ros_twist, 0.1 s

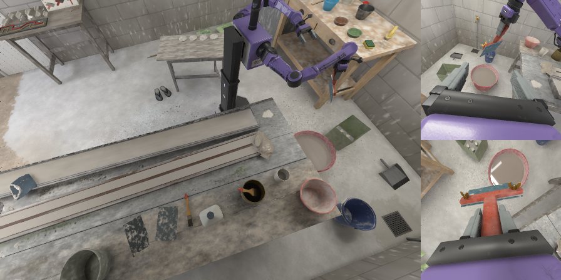R 442 -586 1106, 19 -12 -97, -56 -83 -1, 37. L 456 -218 1150, 8 -94 -34, -100 -9 0, 94. Base. Camera -711 -1130 2030, 12 42 -90, 93 -37 -5

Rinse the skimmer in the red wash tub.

right_twist: {linear: {x: 0.000, y: 0.000, z: 0.000}, angular: {x: 0.00, y: 0.00, z: 0.00}}
right_gripper: {position: 0.000}
left_twist: {linear: {x: 0.000, y: 0.000, z: 0.000}, angular: {x: 0.00, y: 0.00, z: 0.00}}
left_gripper: {position: 0.094}
cmd_vel: {linear: {x: 0.023, y: 0.000}, angular: {z: 0.01}}
